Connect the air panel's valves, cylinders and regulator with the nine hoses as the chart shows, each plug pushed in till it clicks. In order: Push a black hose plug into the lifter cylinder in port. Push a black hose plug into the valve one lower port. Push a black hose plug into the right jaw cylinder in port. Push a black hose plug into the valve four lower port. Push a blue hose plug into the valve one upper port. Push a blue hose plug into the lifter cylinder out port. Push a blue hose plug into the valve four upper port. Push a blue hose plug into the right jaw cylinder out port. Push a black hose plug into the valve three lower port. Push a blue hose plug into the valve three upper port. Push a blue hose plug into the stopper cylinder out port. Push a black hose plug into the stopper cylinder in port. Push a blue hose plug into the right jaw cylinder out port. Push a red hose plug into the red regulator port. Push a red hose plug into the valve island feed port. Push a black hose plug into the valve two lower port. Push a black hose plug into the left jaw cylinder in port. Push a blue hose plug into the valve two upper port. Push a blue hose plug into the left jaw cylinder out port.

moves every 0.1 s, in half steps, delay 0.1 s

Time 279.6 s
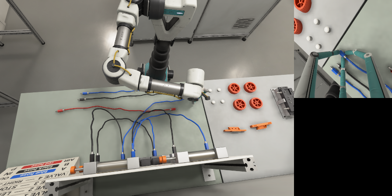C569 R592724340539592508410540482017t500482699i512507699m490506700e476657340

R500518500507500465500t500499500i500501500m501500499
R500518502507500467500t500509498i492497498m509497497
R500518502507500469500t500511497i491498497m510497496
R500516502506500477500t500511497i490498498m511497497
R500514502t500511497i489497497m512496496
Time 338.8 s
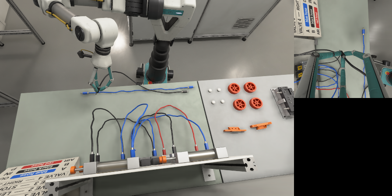C569 R462677328480589459540545580008t500487697i508505698m492505698e405619408

R645474518496468499500
R648478512494468499500
R646482508492468501500e559438430
R647486502488468500500e567438429
R649492494486468502500e574438426
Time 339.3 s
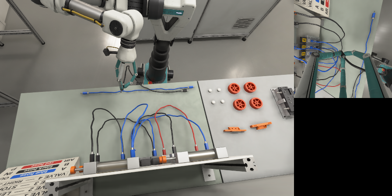C569 R491673330488587452522549584008t500487697i508505698m492505698e417605393

R646496483482468501500e582446423
R642502471477468503500e588454422
R632508453471470502500e586468426
R619516433465470501500t500529488i451476467m550477467e577486429
R600522412460472500500e564504435
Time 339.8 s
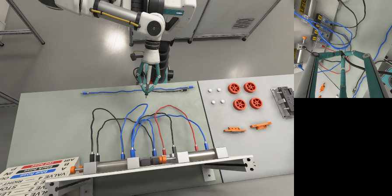C569 R519674321498578437503563578008t500487697i508505698m492505698e436595376

R576528394458476498500e545524440
R556532381458478498500e530540446
R541536371460482496500e520552448
R528542367464486497500e509558453
R514548365470488498500e508564457
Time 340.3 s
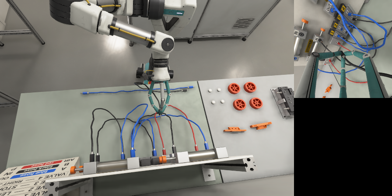C569 R532679296509558419494581558008t500487697i508505698m492505698e444601364

R491552373476492498500e490564470
R454554386e465564491
R421558407490498499500t500528489i450477467e444564510
R393562428e425558529
R395574444t500534484i455473470m545473470e431560528
